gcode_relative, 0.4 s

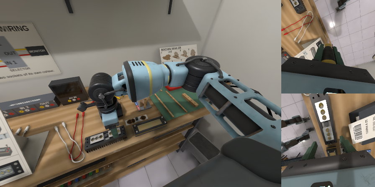R 449 -5 101, -1 1 -100, 100 -2 -1, 75. L 348 319 260, 1 -1 -100, -82 57 -1, 29. Base. Head -21 39. Camera 194 -31 473, 72 -28 -63, -36 -93 0

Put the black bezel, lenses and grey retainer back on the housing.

T1 G91 G1 X-3.6 Y-93.0 Z-2.8
T2 G91 G1 X0.0 Y0.0 Z0.0 A0.0 B0.0 C0.0 S0.0
